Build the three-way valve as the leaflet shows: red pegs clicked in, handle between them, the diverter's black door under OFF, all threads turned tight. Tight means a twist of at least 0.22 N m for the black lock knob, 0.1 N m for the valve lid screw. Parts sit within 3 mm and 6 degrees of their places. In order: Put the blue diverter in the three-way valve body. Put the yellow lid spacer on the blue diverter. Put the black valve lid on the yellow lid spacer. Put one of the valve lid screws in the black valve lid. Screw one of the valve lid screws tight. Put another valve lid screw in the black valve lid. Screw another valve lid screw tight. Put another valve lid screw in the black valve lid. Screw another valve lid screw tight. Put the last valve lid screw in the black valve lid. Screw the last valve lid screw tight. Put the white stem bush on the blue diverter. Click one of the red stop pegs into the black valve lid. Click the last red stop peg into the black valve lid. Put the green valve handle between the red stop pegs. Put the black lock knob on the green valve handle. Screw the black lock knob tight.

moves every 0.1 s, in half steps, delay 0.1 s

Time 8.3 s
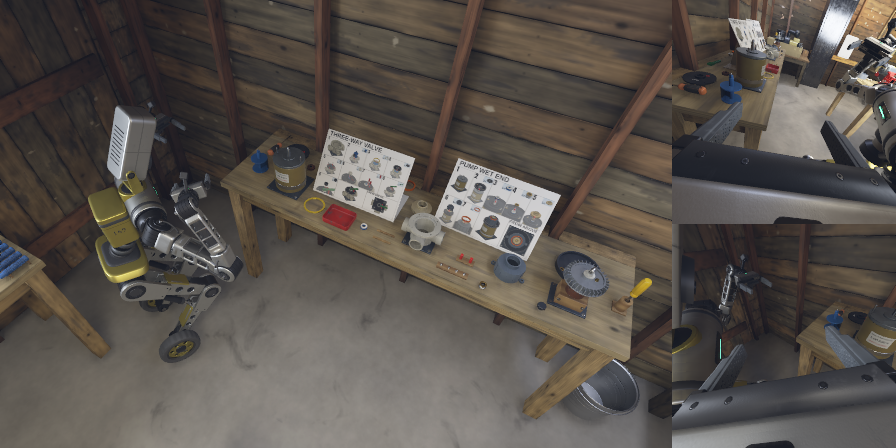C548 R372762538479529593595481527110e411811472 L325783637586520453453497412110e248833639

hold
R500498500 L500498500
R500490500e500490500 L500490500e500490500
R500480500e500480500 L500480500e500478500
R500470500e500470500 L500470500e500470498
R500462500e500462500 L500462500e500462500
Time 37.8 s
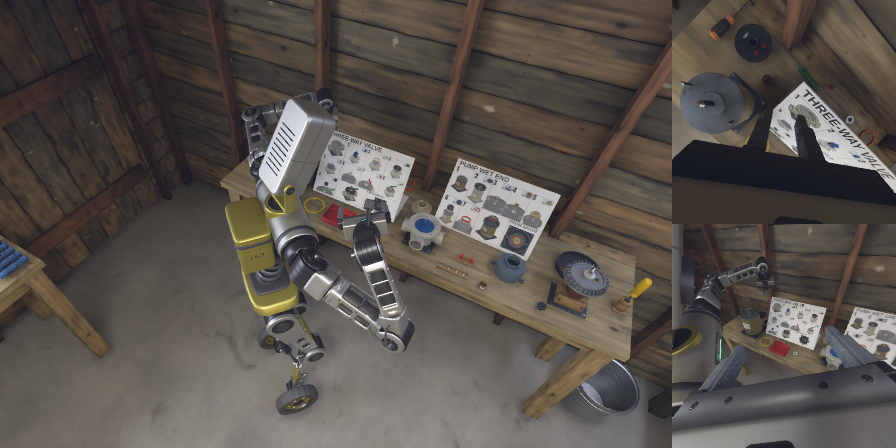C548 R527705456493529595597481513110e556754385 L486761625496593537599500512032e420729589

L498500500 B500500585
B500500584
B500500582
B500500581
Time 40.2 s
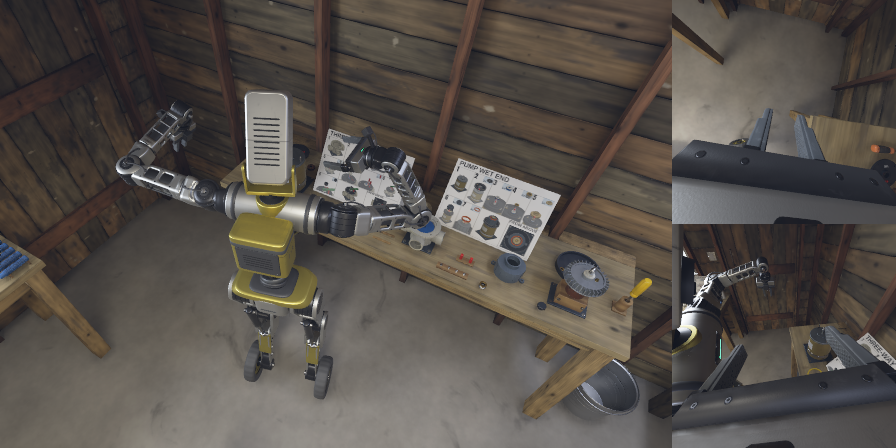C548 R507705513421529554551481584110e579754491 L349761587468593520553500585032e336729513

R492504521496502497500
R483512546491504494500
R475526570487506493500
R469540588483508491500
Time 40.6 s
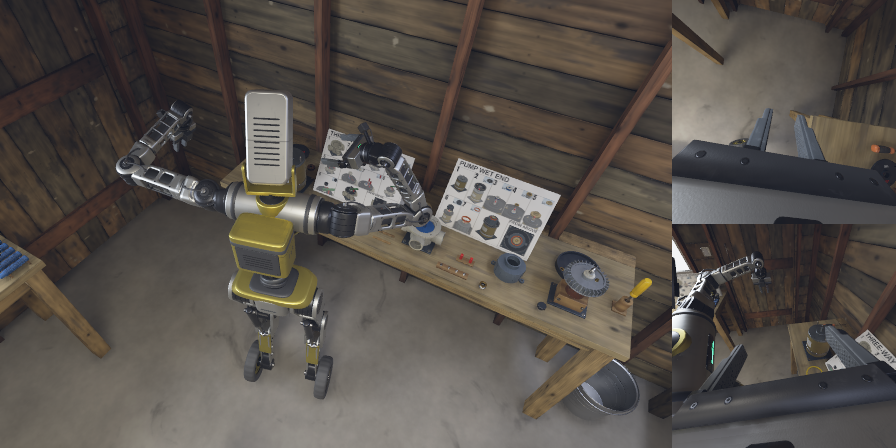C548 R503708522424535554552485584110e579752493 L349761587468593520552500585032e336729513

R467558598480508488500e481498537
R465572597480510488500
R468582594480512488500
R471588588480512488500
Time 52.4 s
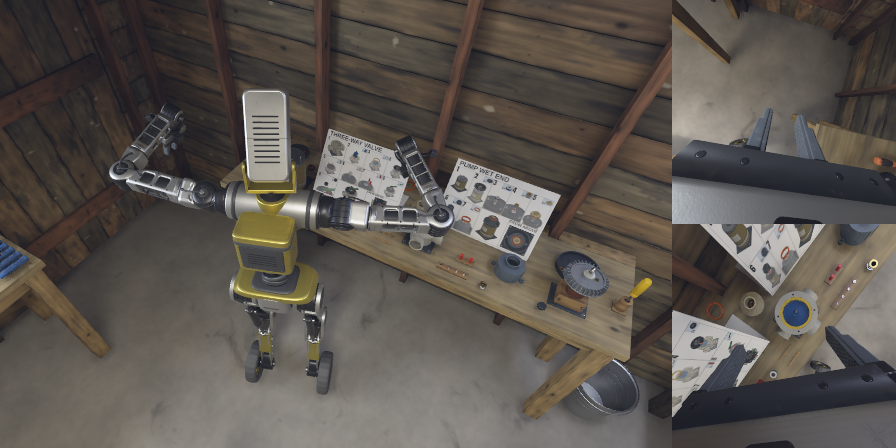C548 R585761541535593514536500407110e589732473 L336761577466593516543500590032e331729501

L498500498 B514501561
R500500502 B516501567
L500500500 B517501571
L498502500 B518501575
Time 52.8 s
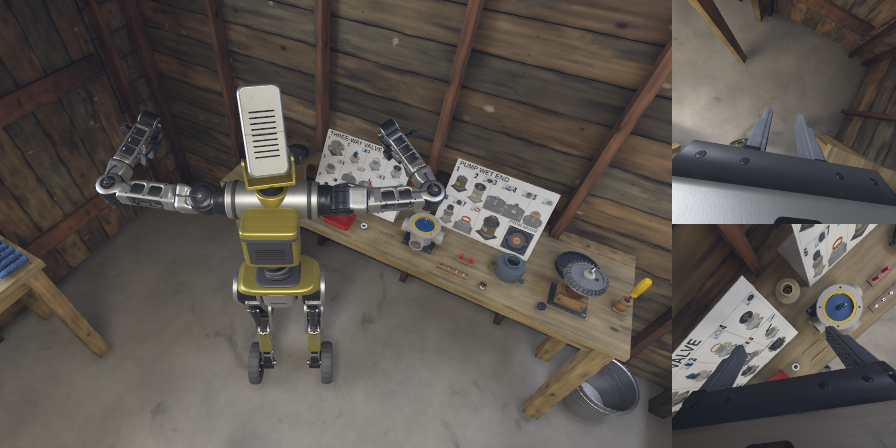C548 R568761571532593520554500416110e585733506 L318761558464593509525500597032e327729482

B518501578
B519501581
B519502582
L500500500 B519502581
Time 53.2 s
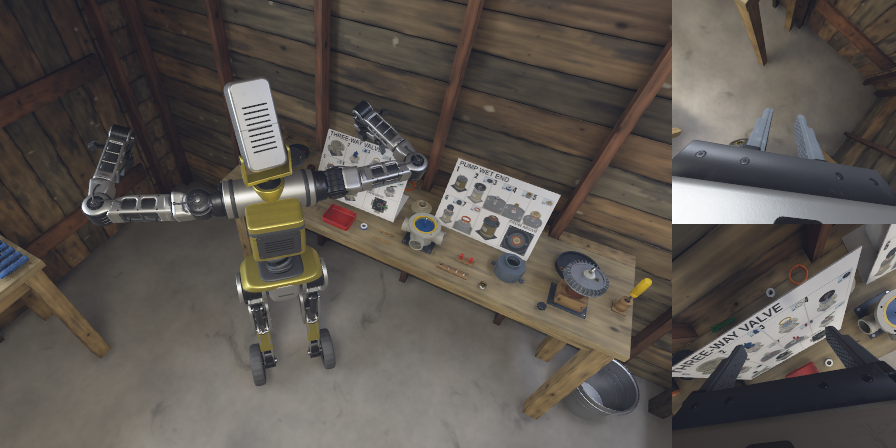C548 R540761602526593527572500431110e572733544 L300761530462593500501500600032e327729458

B519501579
B519501577
B518501574
B516501570
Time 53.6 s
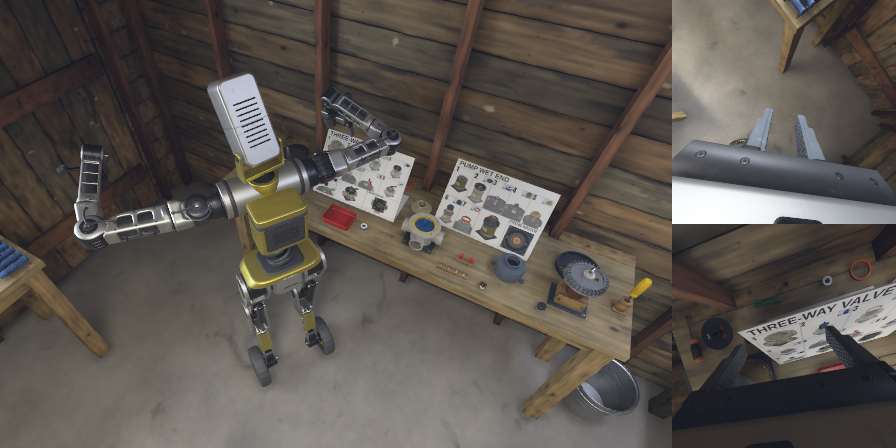C548 R506761627519593533587500450110e551733577 L289761499463593491477500597032e333729436

B515501564
B514501558
L500500502 B512501551
L500500502 B510501544
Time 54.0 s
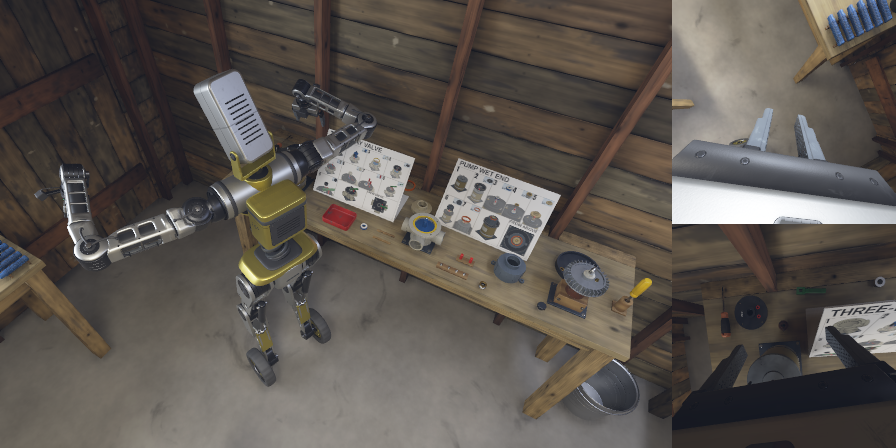C548 R475761639513593536594500467110e530733598 L286761473466593485459500591032e341729420

B508500536
R502500500 B507500528
L502500502 B505500518
L500500502 B502500509
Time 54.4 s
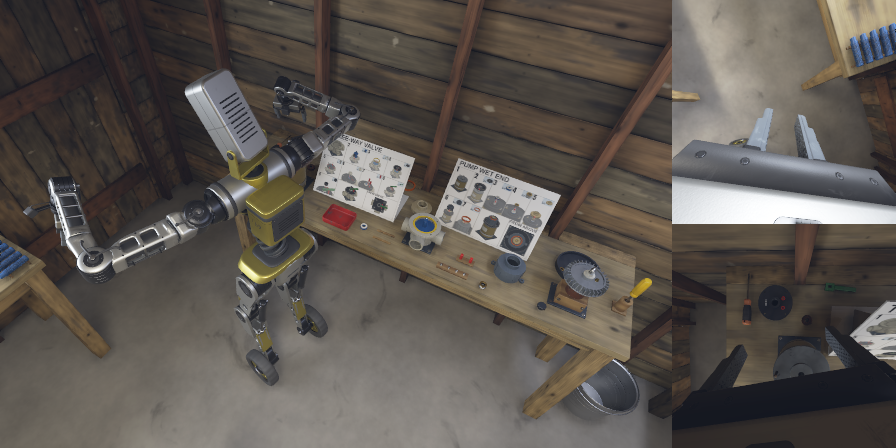C548 R458761643509593537597500477110e518732606 L286761459467593481450500587032e345729413

R502500498 L500500502
hold
hold
hold
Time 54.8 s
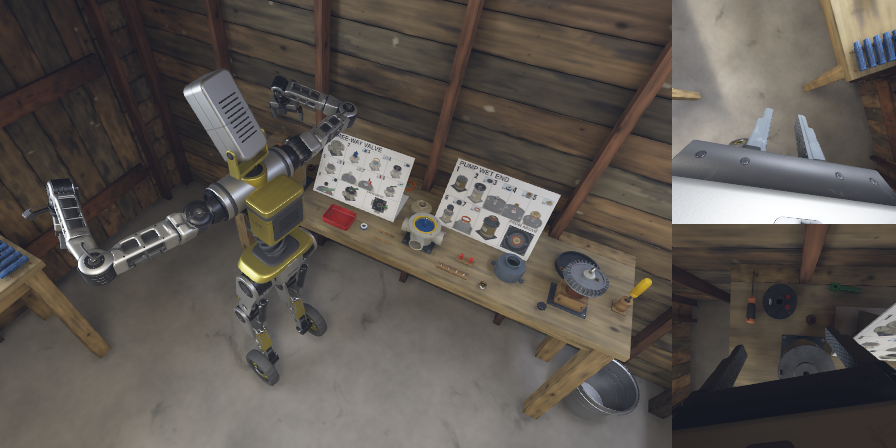C548 R457761643508593537598500478110e519731606 L287761458468593481449500586032e346729413

R502506521500500500460
R504514543500500500460
R504534564500500500476
R506554576
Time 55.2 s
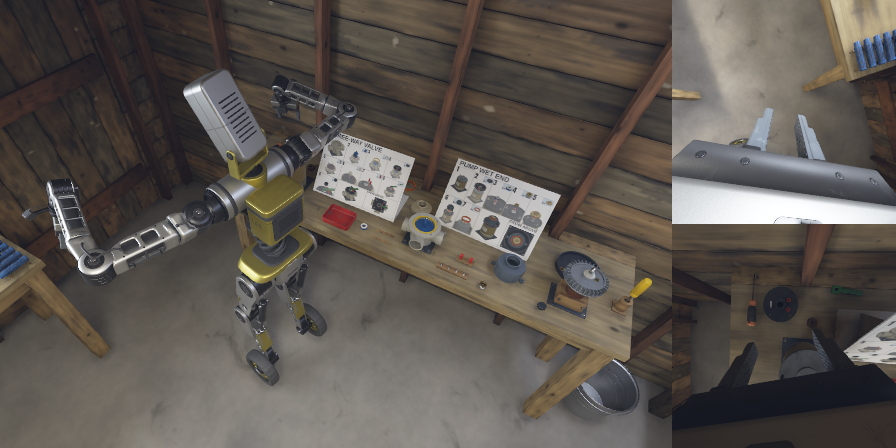C548 R457763650508593537598500478070e517734607 L287761458468593481449500586032e346729413

R506574576
R504590574
R506600566
R505606558
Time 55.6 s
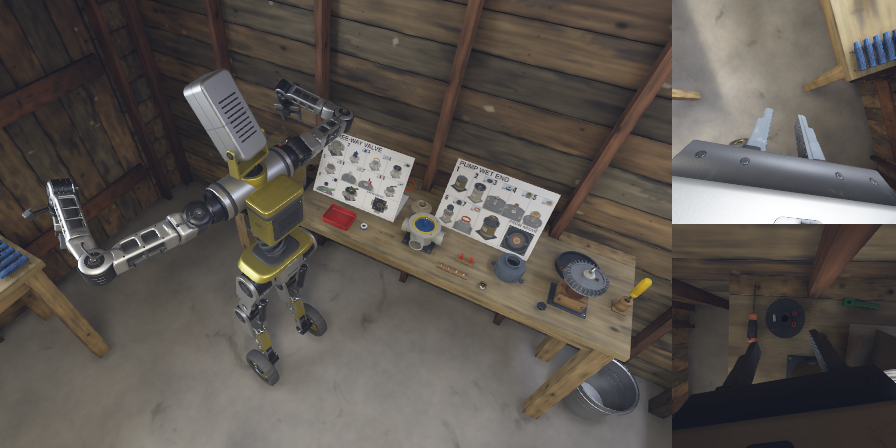C548 R458780666508593536597500478068e514742609 L287761458468593481449500586032e346729413

R503610547
R501614537
R501614527
R501610516
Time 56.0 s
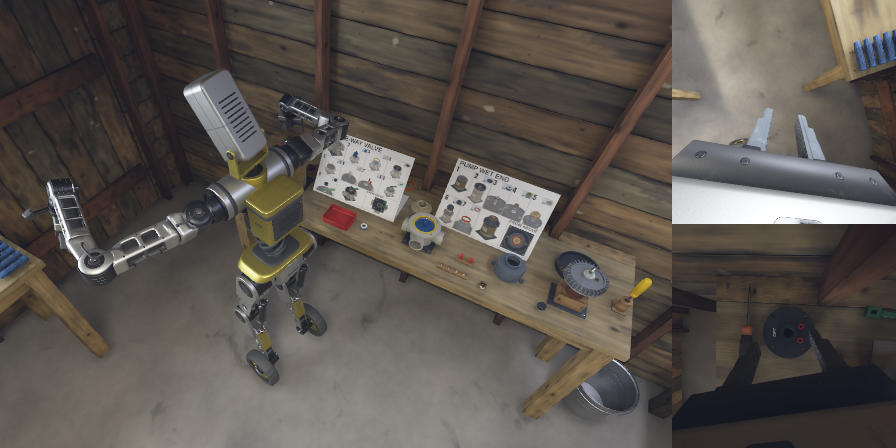C548 R459808676509593536598500478068e509753609 L287761458468593481449500586032e346729413

R500592508
R499570504
R500548500
R500532498
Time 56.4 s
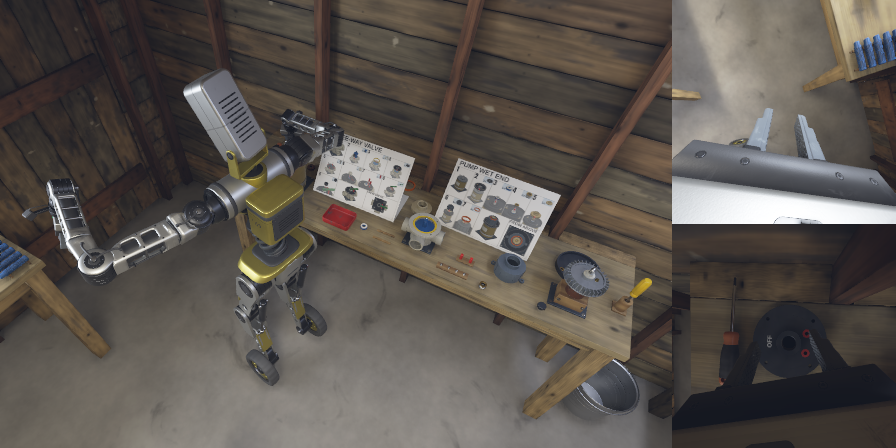C548 R459823677509593537598500478068e506760608 L287761458468593481449500586032e346729413

R500516500
hold
hold
hold
